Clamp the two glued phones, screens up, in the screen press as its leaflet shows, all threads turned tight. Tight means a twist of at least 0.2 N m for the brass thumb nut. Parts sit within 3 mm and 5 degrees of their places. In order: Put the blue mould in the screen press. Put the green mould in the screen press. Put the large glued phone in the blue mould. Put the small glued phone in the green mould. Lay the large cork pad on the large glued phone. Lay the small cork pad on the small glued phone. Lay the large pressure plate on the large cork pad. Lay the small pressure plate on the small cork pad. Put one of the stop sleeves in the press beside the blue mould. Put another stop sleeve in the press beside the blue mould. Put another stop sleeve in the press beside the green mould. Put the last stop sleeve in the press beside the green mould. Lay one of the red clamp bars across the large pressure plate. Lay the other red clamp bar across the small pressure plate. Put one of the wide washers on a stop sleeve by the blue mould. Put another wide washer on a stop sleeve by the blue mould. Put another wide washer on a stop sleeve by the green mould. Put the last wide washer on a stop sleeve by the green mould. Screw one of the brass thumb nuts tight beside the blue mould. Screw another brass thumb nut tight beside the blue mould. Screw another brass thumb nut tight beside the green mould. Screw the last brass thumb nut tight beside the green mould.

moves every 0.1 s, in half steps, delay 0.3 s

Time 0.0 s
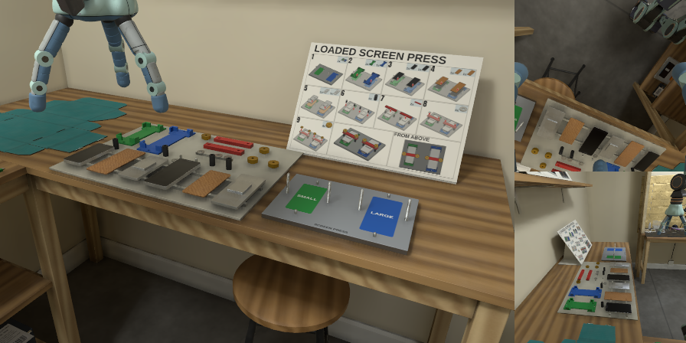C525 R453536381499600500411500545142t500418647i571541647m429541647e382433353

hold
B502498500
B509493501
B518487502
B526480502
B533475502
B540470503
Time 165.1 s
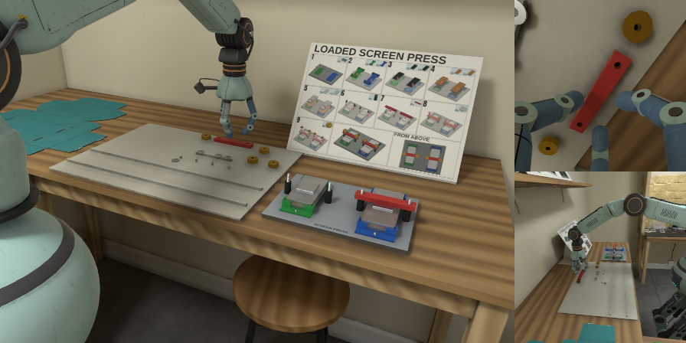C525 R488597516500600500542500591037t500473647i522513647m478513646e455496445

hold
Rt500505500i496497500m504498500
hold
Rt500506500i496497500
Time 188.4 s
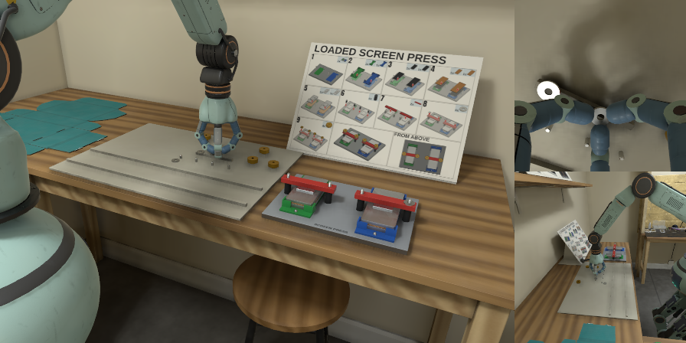C525 R479602490500600500589500455014t500485632i514507633m488507633e453476437

R500478500t500502498i496498497m504498497
Rt500502499i497498498m503499498
hold
hold
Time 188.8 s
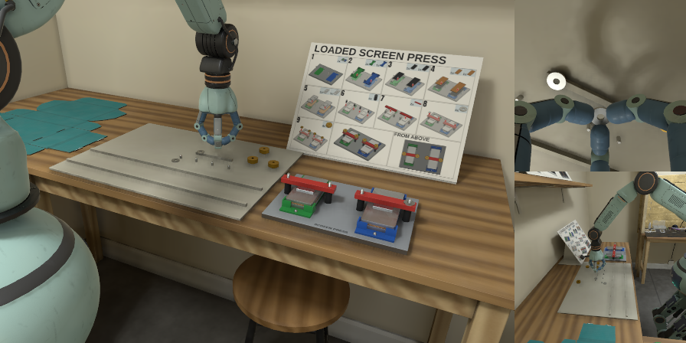C525 R479596489500600500589500455014t500485632i514507633m488507633e452472435

R521492483
R545482463
R561474450
R572472443i496498497
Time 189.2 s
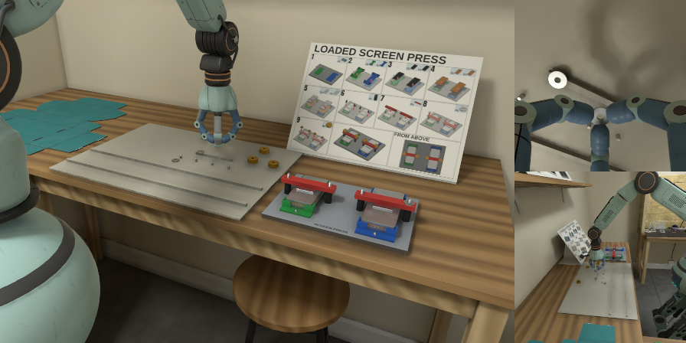C525 R479595489500600500589500455014t500485633i514507633m488507633e452472434

R577472439
R577474439
R578480437
R581488437t500503498m504498498
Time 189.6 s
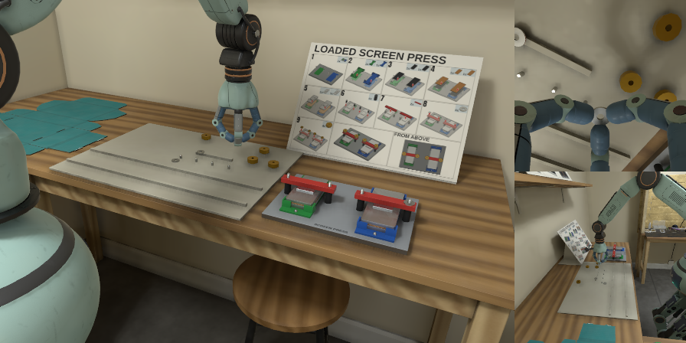C525 R493590478499600500589501455014t500485633i514507633m488507633e457467428

R578494437
R579498436
R578500437499498497500
R581500437
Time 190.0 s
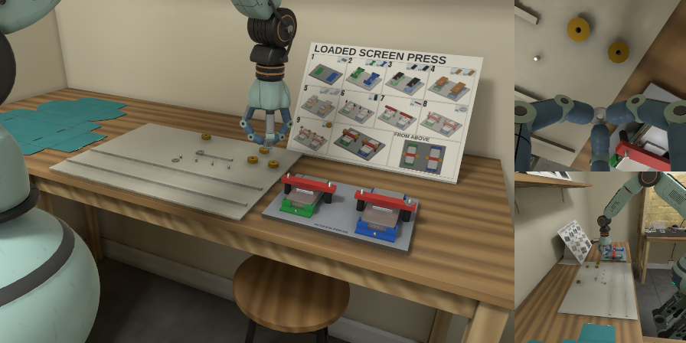C525 R510586464499600500589501455014t500485633i513507632m488507633e464464420

R579500438
R579500436
R579500436
R578500437
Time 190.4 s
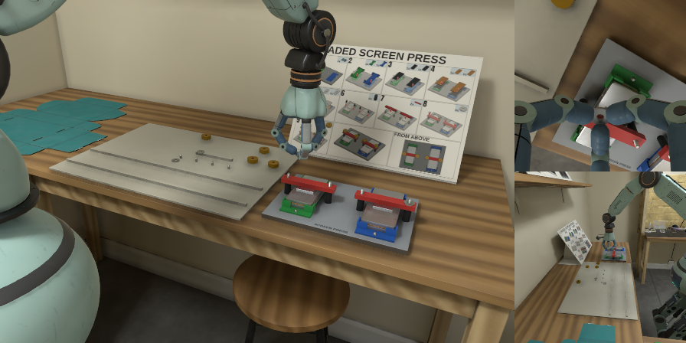C525 R527586450500600501590500456014t500485633i513507632m488507633e472466413

R572502443
R565502448i497497498m504497497
R547508460
R534514472
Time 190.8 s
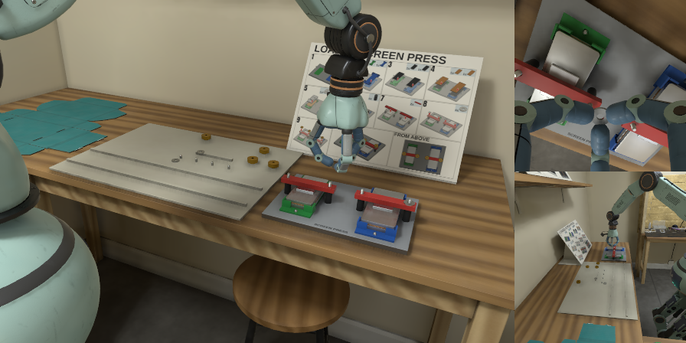C525 R544586436500600501590501456014t500485633i513507632m488507633e481470406

R516510487
R505504496
hold
hold
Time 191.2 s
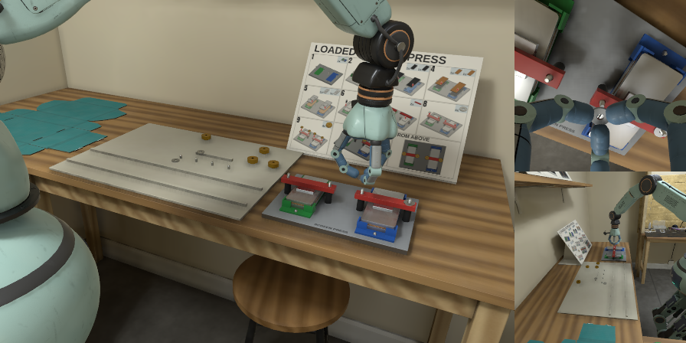C525 R553588428500600500590500456014t500485633i513507632m488507633e487474402

R500502500
R498508499497500501500
R498516499
R500524500
R500526500
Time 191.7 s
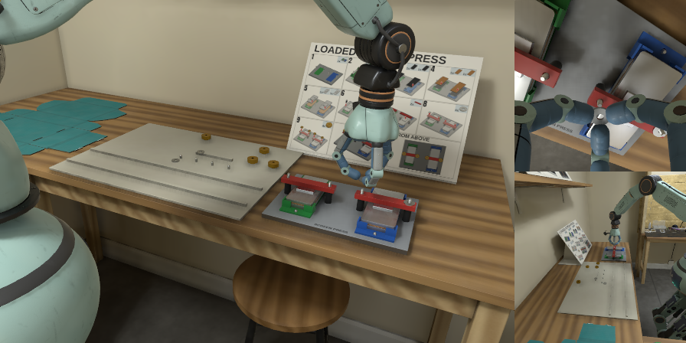C525 R553588428500600500590500456014t500485633i513507632m488507633e488475402

R500526500
R500518500
hold
hold
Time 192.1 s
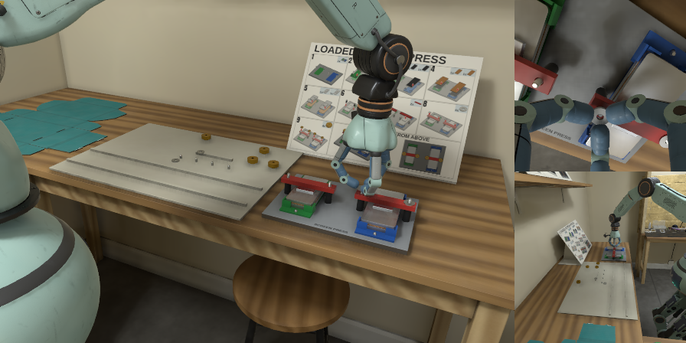C525 R553593428500600499590500456014t500485633i513507632m488507633e489478402

Ri498498499m503497498
Rt500502498i499498499m502498498
Rt500501500i500499500m501499500
Rt500499500i501501500m499501500
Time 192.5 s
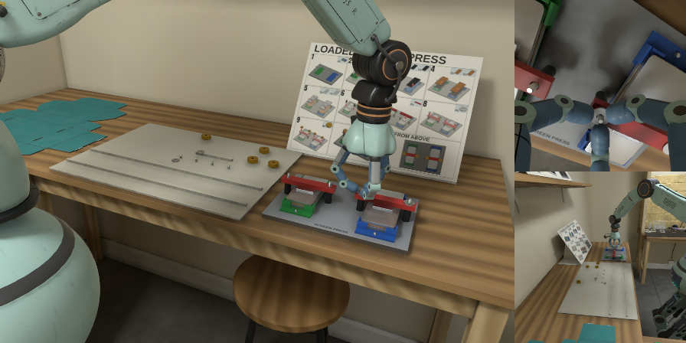C525 R553595428500600499590500456014t500485633i513507632m488507633e490479403

Rt500496500i503502500m497502500
Rt500494500i505504500m495503500
Rm494503500
hold
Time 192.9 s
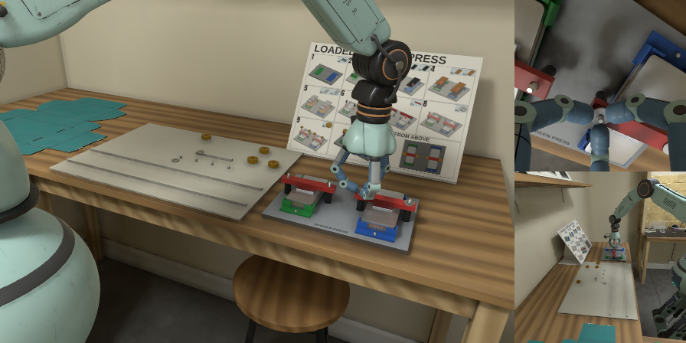C525 R553595428500600499590500456014t500484633i514507632m487507633e490479403

hold
R500496500
R499474502
R495452504
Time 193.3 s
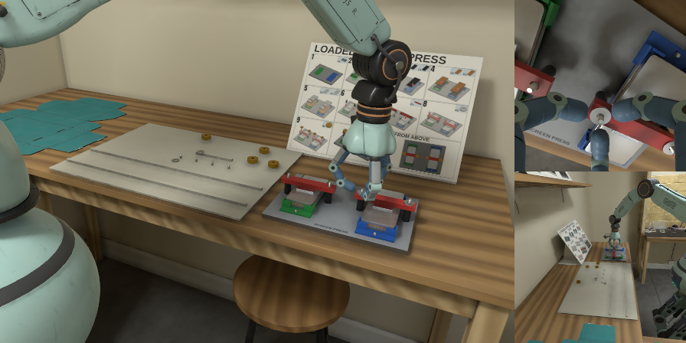C525 R553595428500600499590500456026t500479633i518510632m482510633e490479403

R480450515
R462462530500498500500
R442480545
R428494555500498500500
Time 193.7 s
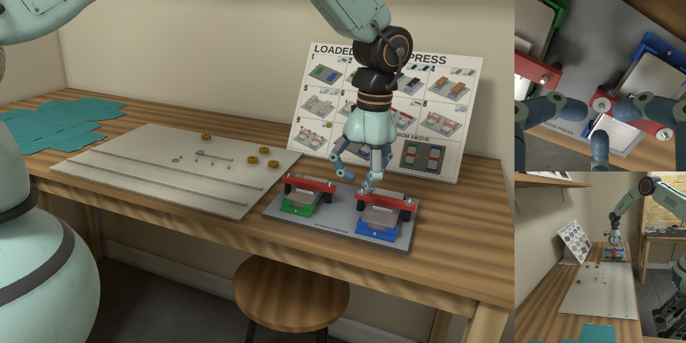C525 R552588429500600499590500456027t500479633i519510632m481511633e488476402

R419500561500498500500
R418500562502496501500
R417500564
R419500563499498502500
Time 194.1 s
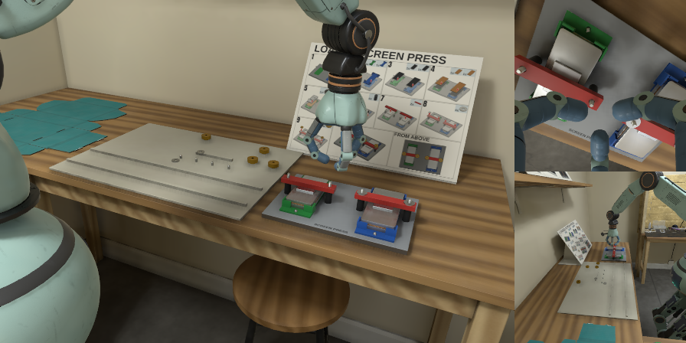C525 R539584439500600499590499457027t500479633i519510632m481511633e480468406

R418502562499498502500
R418500562502498501500
R418500562502498501500
R418500562
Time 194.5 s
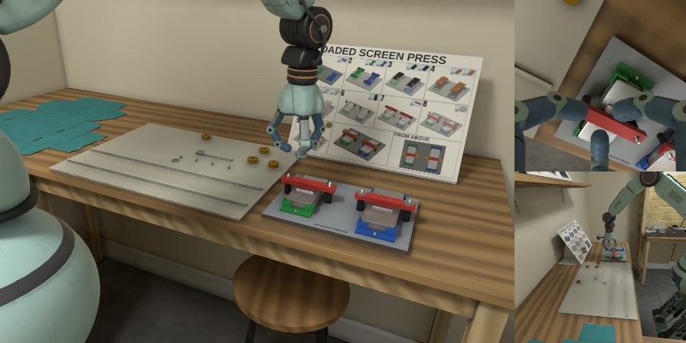C525 R521584453500600499591499459027t500479633i519510632m481510633e471464413

R418502562500496500500
R418504562
R419512561502498501500
R422518560502498501500
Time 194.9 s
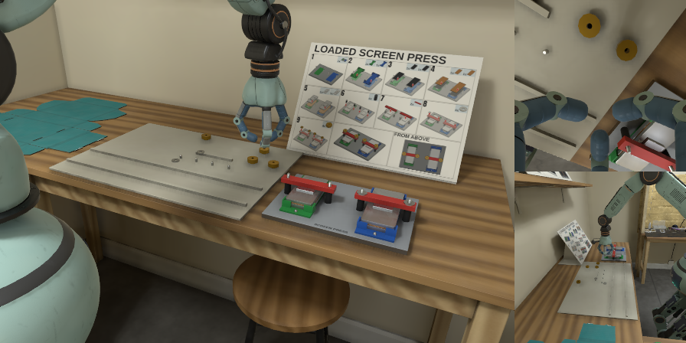C525 R503584467500600499592499460027t500479633i519510632m481510633e462463419

R421526562
R422530560502496501500
R426532553
R435530548502498501500
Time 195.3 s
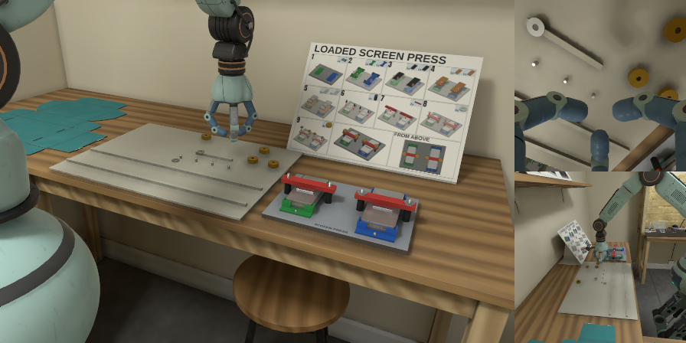C525 R486587480501600499593499462027t500479633i519510632m481510633e454464426

R449526538
R462520530502498501500
R480510515
hold
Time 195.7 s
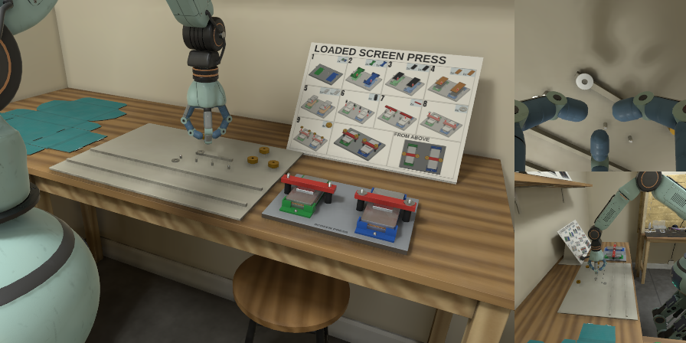C525 R471594492500600500593500464027t500479633i519510632m481510633e448470434

R500500500
hold
R500502500
R500516500
R502532501
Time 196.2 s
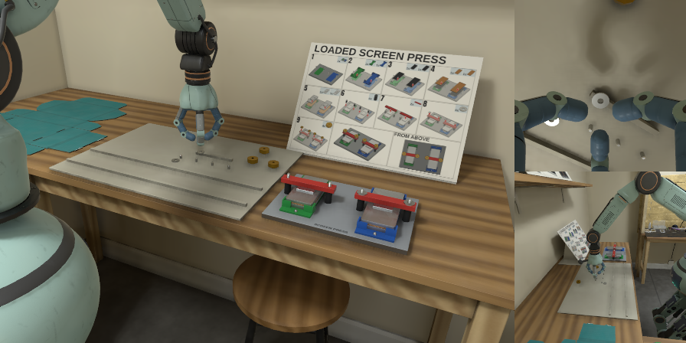C525 R467596495500600500594500465027t500479633i519510632m481510633e445472437

R502536501
R500530500
R500516500
hold
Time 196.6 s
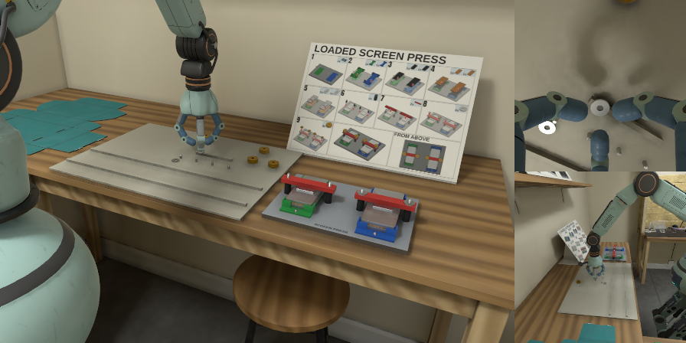C525 R467600495500600500594500465027t500479633i519510632m481510633e446474438

hold
Rt500506500i496498500m505497499
hold
Ri496498500
Rt500499499i496498500m505498500
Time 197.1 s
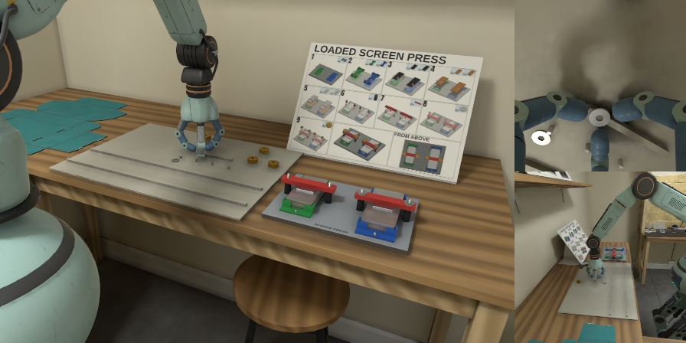C525 R467603495500600500594500465027t500479633i519510632m481510633e447477440

Rt500499499i496498500m504498500
Ri496498500m504498500
Ri496498500m504498500
Rt500502499i498499499m502499499
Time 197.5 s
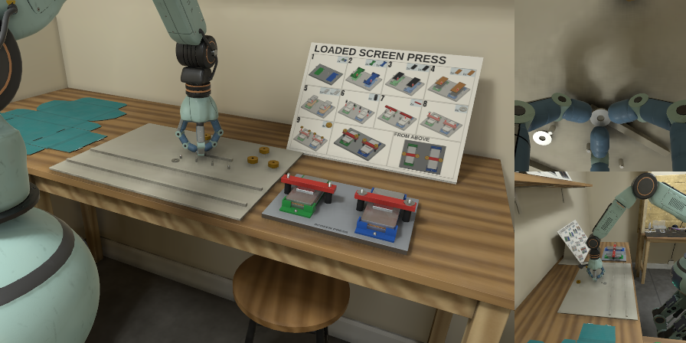C525 R467603495500600500594500465018t500482633i515508632m486508632e447477440

Rt500504498i496498496m505498496
Ri496498496
Rm504498497
hold
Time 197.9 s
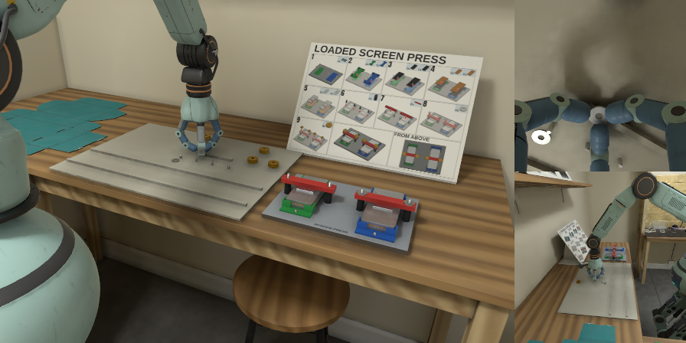C525 R467603495500600500594500465015t500481632i512506633m488506633e447477440

hold
R500494500
R500488500
R500480500
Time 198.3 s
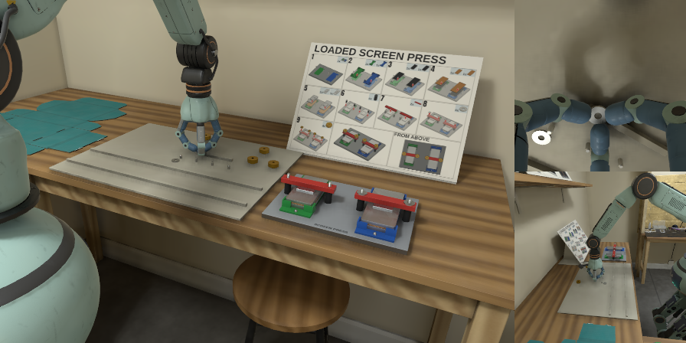C525 R467603495500600500594500465014t500482632i512507632m489506632e447477440

R500476500
R499468502
R500468500
R500480500
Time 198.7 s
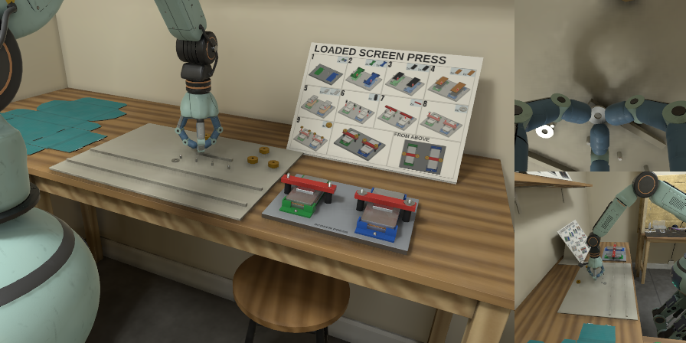C525 R467600495500600500594500465014t500482632i512507632m489506632e446475439

hold
hold
R525490481
R550480459
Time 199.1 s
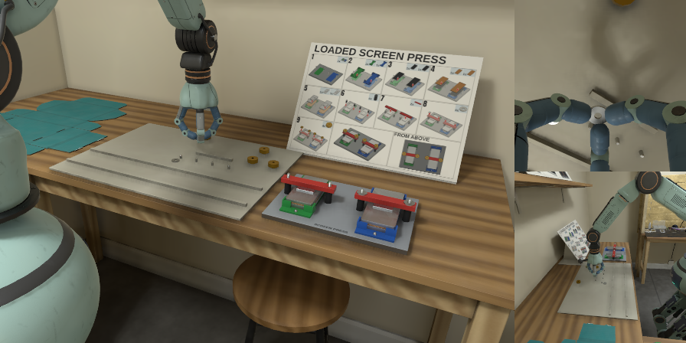C525 R467595495500600501594500465014t500482632i512507632m489506632e445472437

R569472443
R578470437
R582472435
R584476432
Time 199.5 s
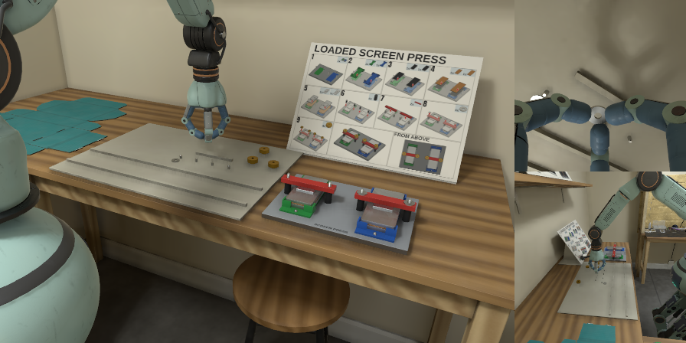C525 R474592489500600501594500465014t500482632i512507632m489506632e448469434

R584482432497500501500
R585490430
R585496430i497498498
R585498430500500500500
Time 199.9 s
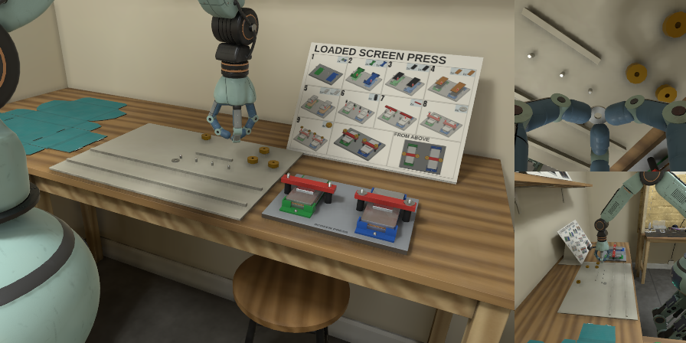C525 R492587474499600501594501465014t500482632i512507632m489506632e455463425

R585500430
R588500430
R587500431
R585500430
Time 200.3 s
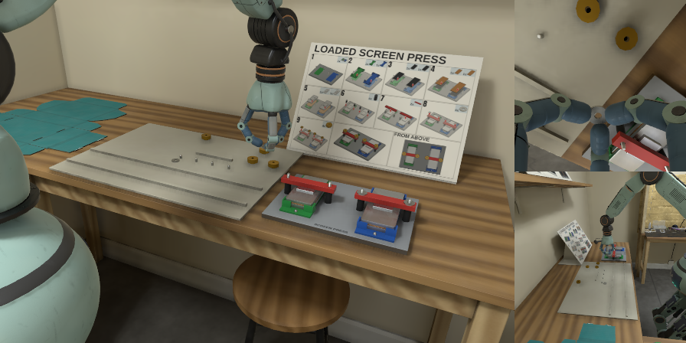C525 R510586459499600501594502465014t500482632i512507632m489506632e464462417

R580502434
R573502441500500500500
R556508454
R536514469t500504497m503499498
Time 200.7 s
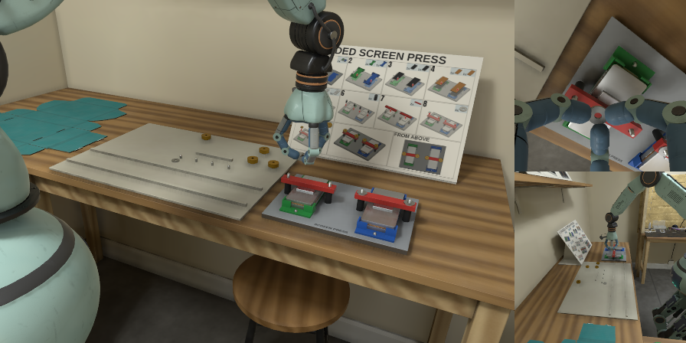C525 R528586444498600501594502465014t500482632i512507632m489506632e474465410

R517510485
R506504495
hold
hold
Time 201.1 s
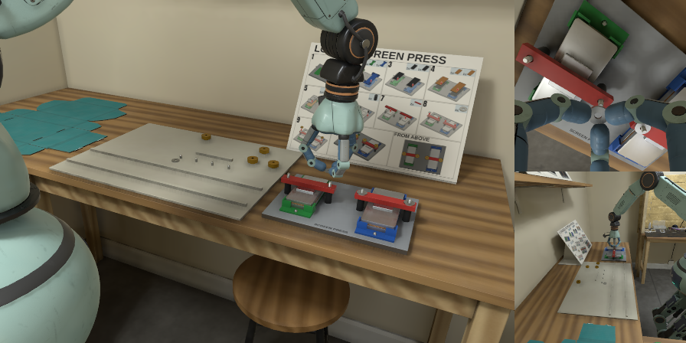C525 R539588435498600501594502465014t500482632i512507632m489506632e481468405

R499502502498500499500
R498508503
R499516502
R500522500
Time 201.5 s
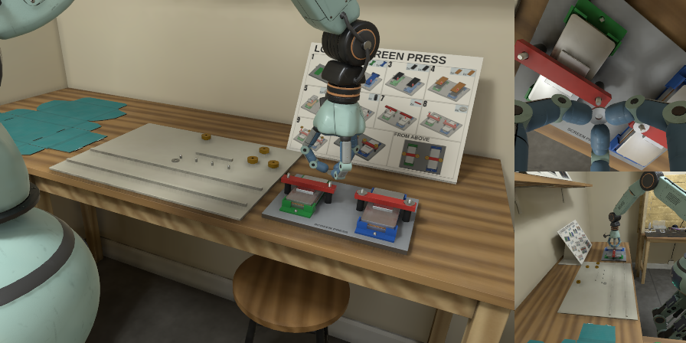C525 R539588435498600500594502465014t500483631i512507632m488507632e481469405

R498526499
R498528499
R500516500
hold
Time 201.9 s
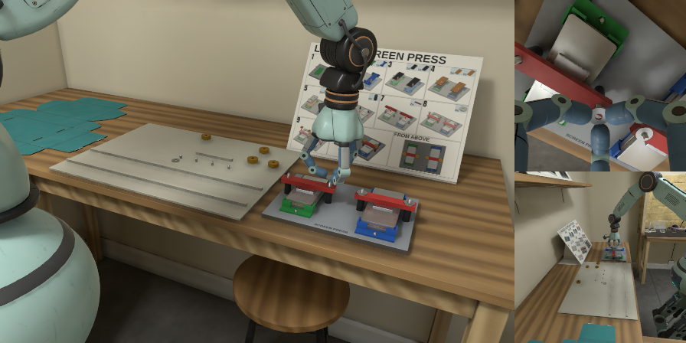C525 R539592435498600500594501465014t500483631i512507632m488507632e482470406

R500500500
hold
Rt500502499i497499499m503498498
Rt500501500i499500500m501499500
Rt500499500i501501500m499501500
Rt500496500i503502500m497502500
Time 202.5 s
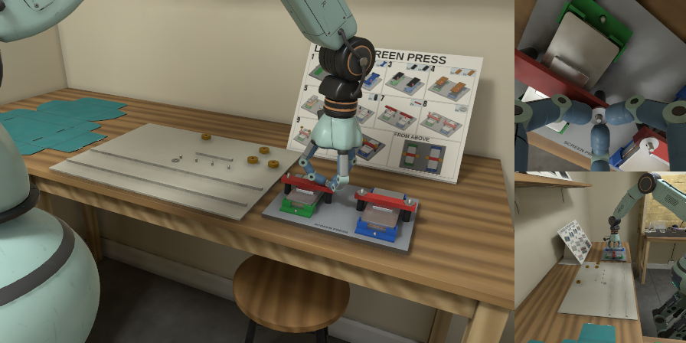C525 R539594435499600500594501465014t500483631i512507632m488507632e483473407

Rt500495500i505502500m495503500
Rt500497500i506503500m494503500
Rt500499501
hold
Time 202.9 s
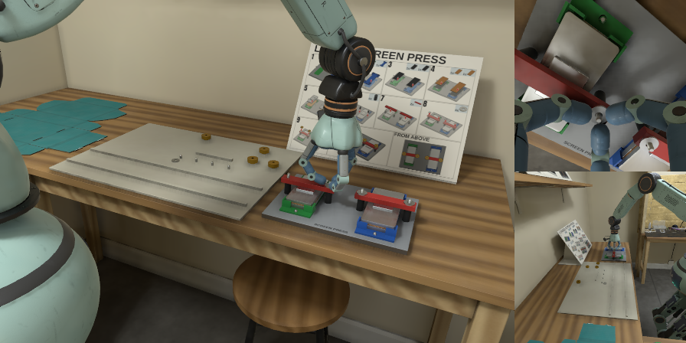C525 R539594435499600500594501465016t500482631i513508632m488507633e483473407

R500496500t500501501i499500500m500501500
R499474502500496500500i499500500m501500500
R495452504500492500500
R476450513500484500500
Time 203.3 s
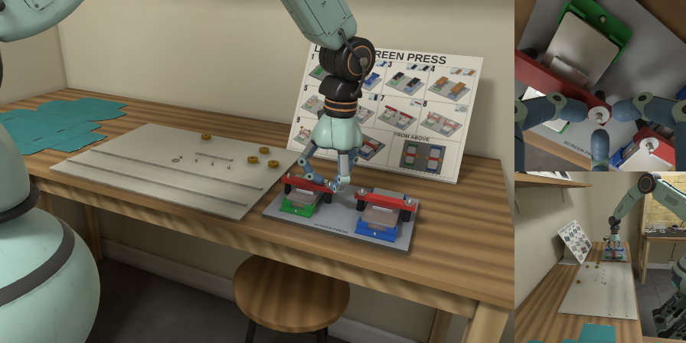C525 R539594435499600500594501465026t500479632i518510632m482510633e483472407

R455464522500476500500
R435482538498470499500
R419494546500470500500
R410500552500470500500
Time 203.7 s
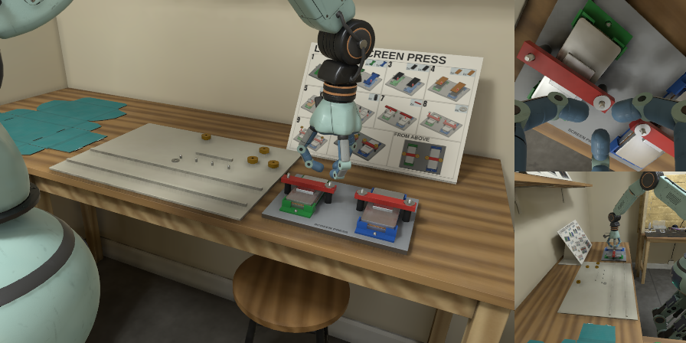C525 R537587436499600500596501471025t500480632i517510632m483510633e479467406

R409500551500470500500
R407500553500470500500
R407500553500470500500
R409500551501472503500
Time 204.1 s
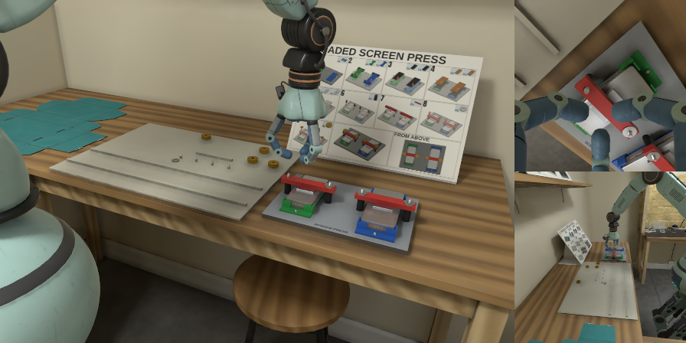C525 R521584445500600500600500493024t500480632i517510632m483510633e470461410

R409500551501472503500
R410502552500470500500
R407506553500470500500
R409512551502470501500
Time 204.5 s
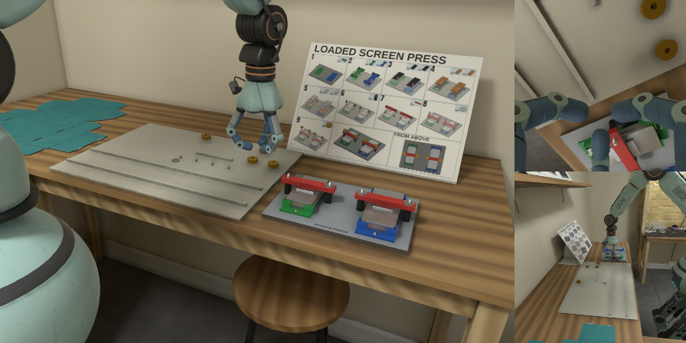C525 R501584457500600499599500516024t500480632i517510632m483510633e460458415

R411518550502470501500
R411524550502470501500
R412530549500470500500
R420532544500472500500
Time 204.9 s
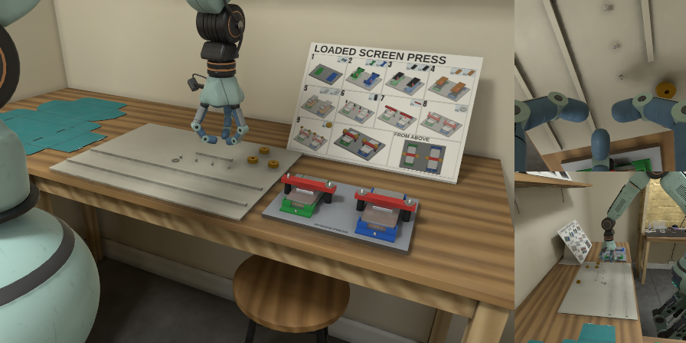C525 R481586468500600499593500537024t500480632i517510632m483510633e451457421

R428532540502472501500
R441526532501470503500
R458518522502472501500
R476510513502484501500
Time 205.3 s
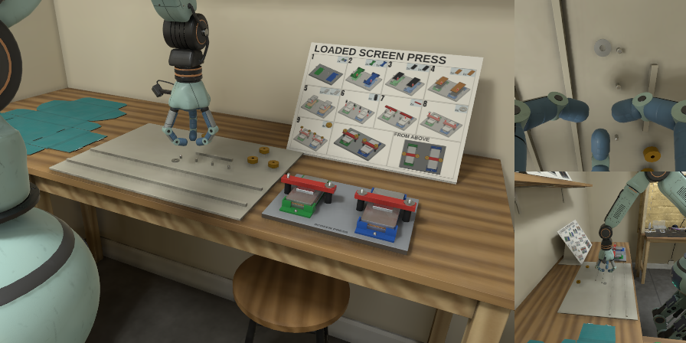C525 R463592479501600499582500557024t500480632i517510632m483510633e443461429

R492504504500494500500
hold
hold
R501520498
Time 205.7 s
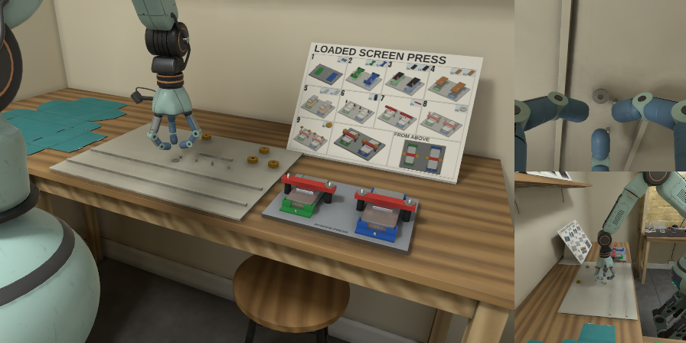C525 R453596484500600500570500571024t500480632i517510632m483510633e439464434

R501540498
R501546498
R500538500
R500520500
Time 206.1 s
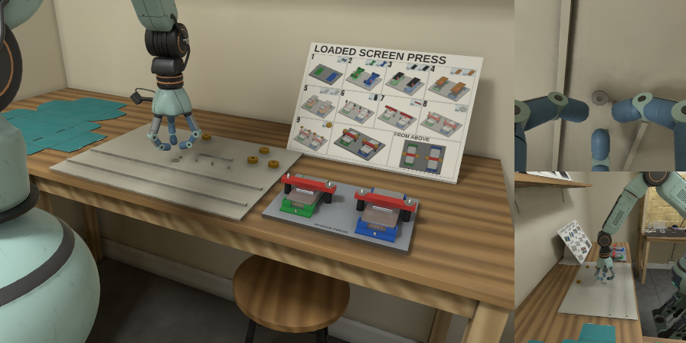C525 R453597484500600500570500572024t500480632i517510632m483510633e439465435

R500506500
hold
Rt500504501i496498500m504497500
hold
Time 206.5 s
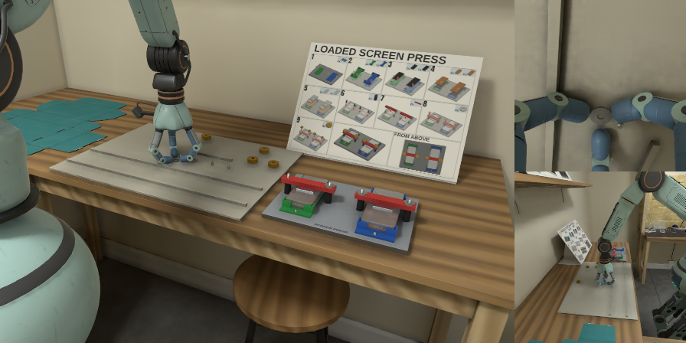C525 R453605484500600499570500572024t500480632i517510632m483510633e440470438

Ri496498500m504497500
Rt500504500i496497500m504497500
Rt500504500i496497500m504498500
Rm504498500
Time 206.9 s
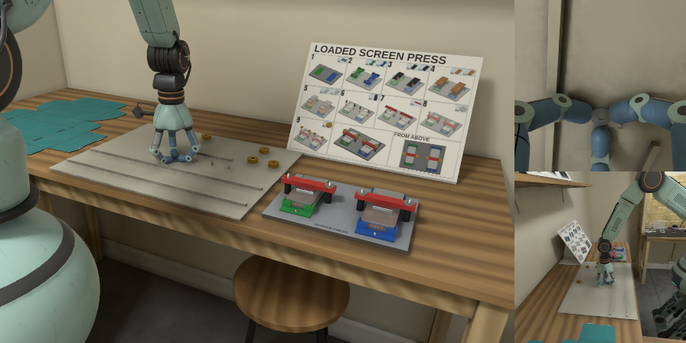C525 R453605484500600499570501572017t500484632i515509632m486508633e440470438

Rt500501499i498499498m502499498
Rt500502497i495497496m505497496
R500502500
R500494500
R500486500
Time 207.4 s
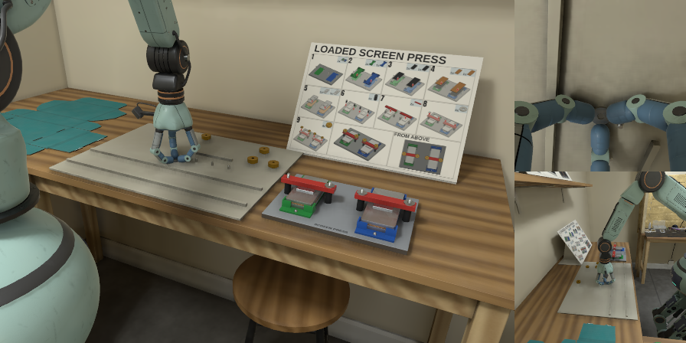C525 R453605484500600500570500572014t500485633i513508633m488507633e440470438

R500476500
R500470500
R500462500
R500462500
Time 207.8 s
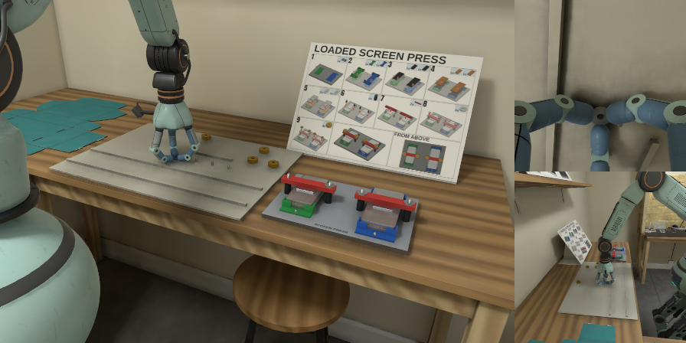C525 R453604484500600500570500572014t500485632i513507633m488507633e440469437

R500476500
hold
R500500500
hold
